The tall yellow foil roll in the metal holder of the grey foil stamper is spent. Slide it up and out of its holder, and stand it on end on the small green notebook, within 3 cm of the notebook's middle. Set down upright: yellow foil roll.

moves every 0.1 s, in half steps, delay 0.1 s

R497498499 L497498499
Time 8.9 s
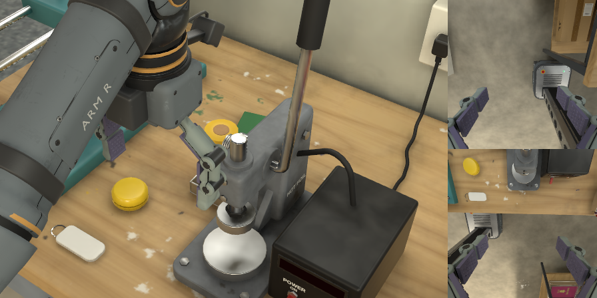C542 R486619370500600500582500443106e445598310 L323650500500600500582500443106e262570451

R497494499 L497494499
R497480499e500480500 L497480499e503482501
R497462497e500464500 L497462499e501462502
R497444497e498442501 L497444499e502446499
R497436497e492426501 L497436499e505440496
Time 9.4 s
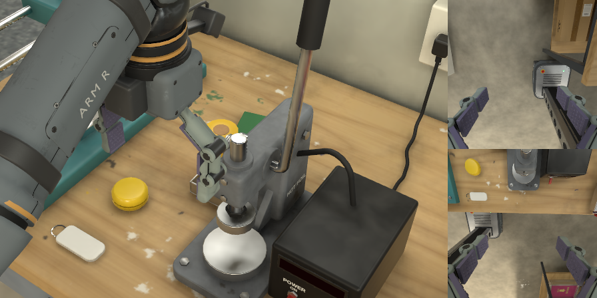C542 R486614370500600500582500443106e445593310 L323645500500600500582500443106e262565451

R497436499e490426502 L497438499e505442496
R497440499e494434502 L497440499e504444499
R498446501e500444500 L497448499e503446501
R497450499e504454500 L497450499e501448504
R497460499e513474499 L497462499e499454509
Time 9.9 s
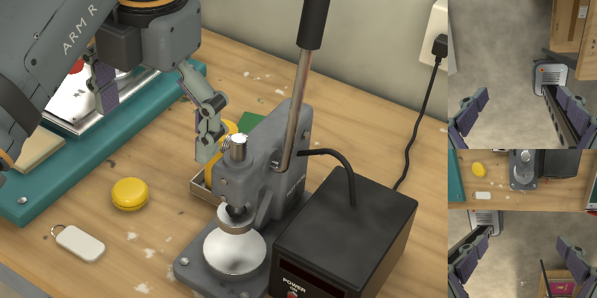C542 R486603370500600500582500443106e443581310 L323634500500600500582500443106e262555450

hold
hold
hold
hold
L497496499
hold
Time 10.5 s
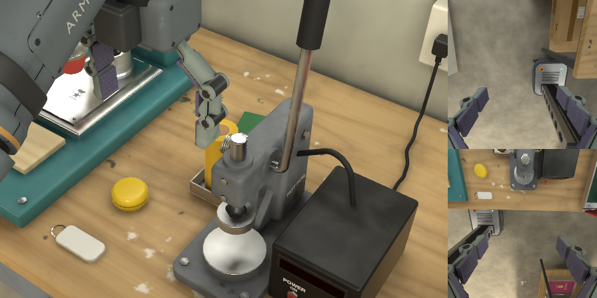C542 R486599370500600500582500443106e445579310 L323631500500600500582500443106e262550451

R497498497500500500476
R498506507501502497500
R500520522504504494500
R502540544508510488500
R504558565513514484500
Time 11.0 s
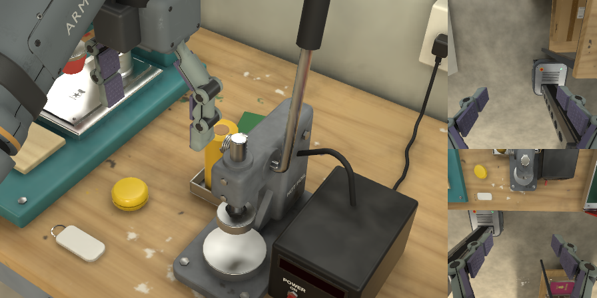C542 R486601372502600501581499442082e447582310 L323630500500600500582500443106e262550451

R504572582516516479500
R502580595517518478500e547614544
R500584601519520476500e537596546
R497584604519522476500e528604549
R495584603520522475500e524618563
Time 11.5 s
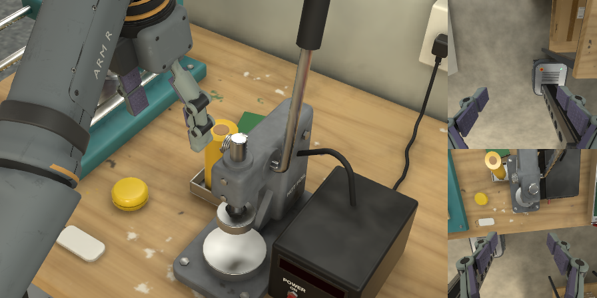C542 R487617390517598510573495431082e455603318 L323630500500600500582500443106e262550451

R493584604522522474500
R494588601523522476500
R495588598525522475500
R499588592525522475500
R505586590526524473500
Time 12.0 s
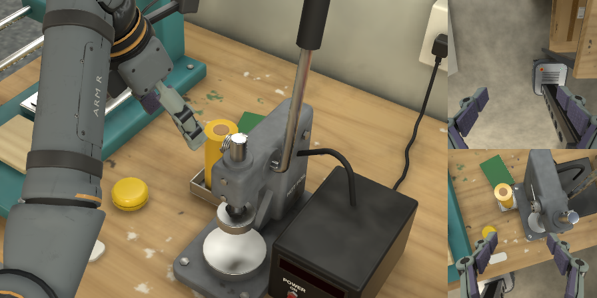C542 R487636412536591521559495420082e455634336 L323630500500600500582500443106e262550451

R512582581524524474500
R519572572522522474500
R523560555517518478500
R522546541512514482500
R518530523506510489500
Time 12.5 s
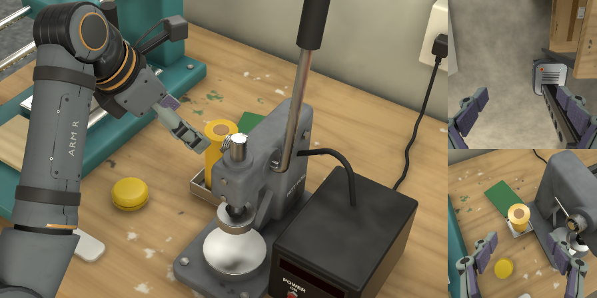C542 R490652428554579528546500411082e440658352 L323630500500600500582500443106e262550451

hold
hold
hold
hold
hold
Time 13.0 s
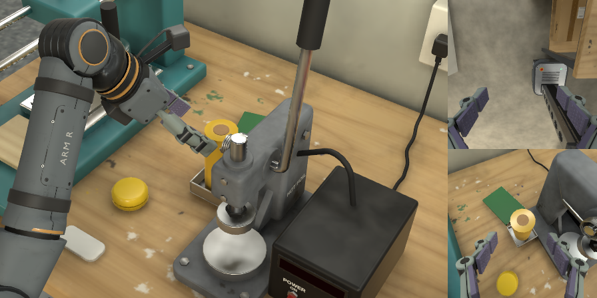C542 R492655431558577527543500410082e437661355 L323630500500600500582500443106e262550451

hold
hold
R499496496
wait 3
R502502499
R519524505
R538550515
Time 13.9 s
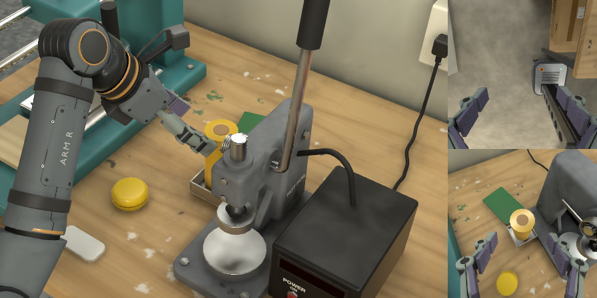C542 R492655431558577527543500410082e437661354 L323630500500600500582500443106e262550451

R551568521501500497500
R552570525
R544558520
R531542514
R517524506
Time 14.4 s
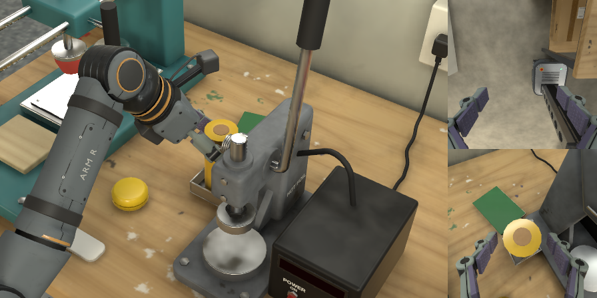C542 R502668435558577527543500410082e434662356 L323630500500600500582500443106e262550451

hold
hold
R499498498500500500460
R499498498500500500460
R499498498500500500460
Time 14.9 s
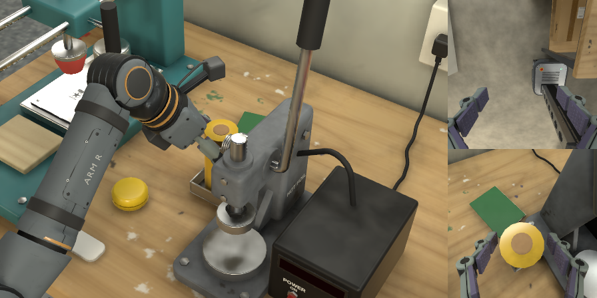C542 R503670436559576527543500410081e434663357 L323630500500600500582500443106e262550451

hold
R499498498500500500460
R499498498500500500460
R499498498500500500460
R499498498500500500490
